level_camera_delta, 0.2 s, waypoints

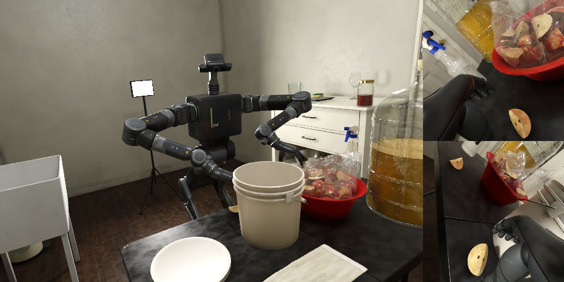R 54 519 1046, 18 97 -16, 97 -21 -16, 88, tips 15 -5 124, 21 98 126, 4 98 125, -12 99 122, -27 95 107. L 362 474 1220, 18 98 -6, -91 19 36, 87, tips 15 4 124, 21 -98 126, 4 -98 125, -12 -99 122, -28 -99 105. Camera 595, -2 25 97, 100 8 0

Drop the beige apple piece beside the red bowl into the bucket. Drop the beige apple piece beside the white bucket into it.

R500500500500500500499t500500500i500500499m500500500r500500500l500504498 L504535506499493498499t500500500i500500500m500500499r500500500l500500500
